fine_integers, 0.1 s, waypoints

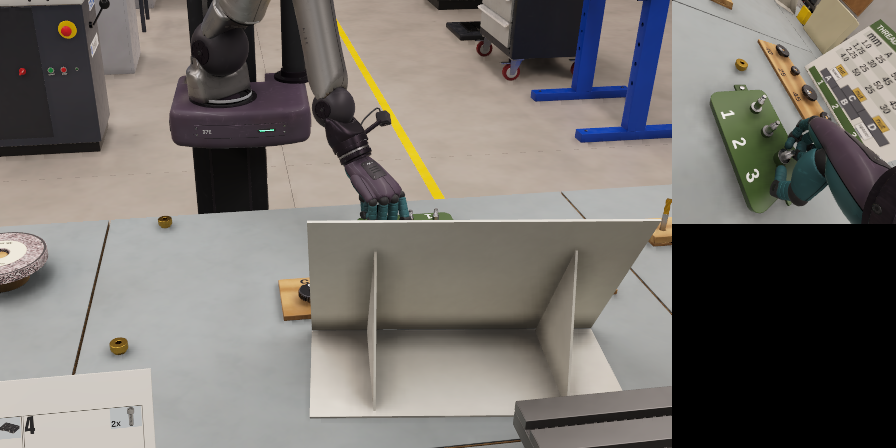R 405 290 21, 0 0 -100, 79 61 0, 15, tips 17 25 107, 17 68 107, 6 44 74, -10 42 64, -22 40 58. Base. Camera 1657 86 699, -88 8 -47, 9 100 0
40520,28986,2105,-13788,-28220,-75,1545,1706,2533,10656,1749,6789,10750,638,4367,7392,-977,4176,6433,-2179,4009,5847,0,0,0

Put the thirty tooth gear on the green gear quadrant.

40499,28992,5594,-13944,-28240,-212,1580,1673,2529,10728,1680,6738,10759,639,4369,7404,-992,4074,6506,-2079,3904,5954,-33,-34,0
